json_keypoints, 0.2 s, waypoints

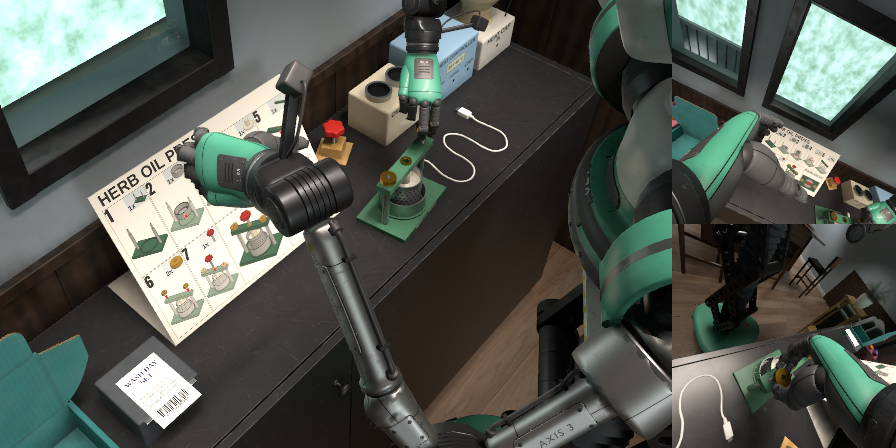R 317 -436 166, 1 1 -100, -16 99 1, 22, tips 14 28 124, 24 64 125, 6 66 125, -10 43 56, -22 42 51. L 495 65 544, 1 -84 -55, -100 -5 6, 96, tips 15 12 123, 21 -106 124, 4 -106 125, -13 -107 122, -28 -104 102. Base. Camera 275 698 1150, 12 -65 -75, -98 -19 0
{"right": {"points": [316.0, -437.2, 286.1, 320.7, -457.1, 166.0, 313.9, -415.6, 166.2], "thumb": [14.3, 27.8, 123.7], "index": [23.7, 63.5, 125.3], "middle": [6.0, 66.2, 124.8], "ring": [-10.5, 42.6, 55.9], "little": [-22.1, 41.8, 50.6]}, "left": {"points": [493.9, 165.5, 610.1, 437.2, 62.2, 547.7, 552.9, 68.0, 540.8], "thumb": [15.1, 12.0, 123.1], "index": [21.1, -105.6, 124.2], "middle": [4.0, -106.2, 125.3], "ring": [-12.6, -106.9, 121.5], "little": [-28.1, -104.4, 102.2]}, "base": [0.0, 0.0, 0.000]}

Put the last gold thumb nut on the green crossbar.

{"right": {"points": [316.1, -437.6, 285.7, 319.7, -450.9, 165.7, 315.1, -424.1, 165.7], "thumb": [14.9, 41.0, 119.9], "index": [22.7, 57.2, 123.5], "middle": [5.9, 59.5, 122.4], "ring": [-10.7, 42.8, 55.8], "little": [-21.6, 41.8, 50.4]}, "left": {"points": [493.5, 165.7, 610.2, 436.8, 62.5, 547.9, 552.4, 68.2, 541.0]}}
